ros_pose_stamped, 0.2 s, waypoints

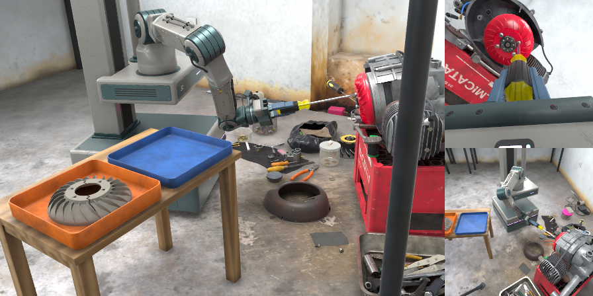R 558 -59 392, 98 12 18, -6 -63 77, 31. Base. Camera 746 -1589 952, -25 87 -42, 97 25 -6
pose: {position: {x: 0.5578, y: -0.0587, z: 0.3916}, orientation: {x: 0.557, y: 0.315, z: 0.711, w: 0.291}}
gripper: {position: 0.0308}
base: {forward: 0.0000, left: 0.0000, turn_left: 0.000}

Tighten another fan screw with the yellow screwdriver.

pose: {position: {x: 0.5582, y: -0.0568, z: 0.3912}, orientation: {x: 0.556, y: 0.315, z: 0.712, w: 0.290}}
gripper: {position: 0.0211}
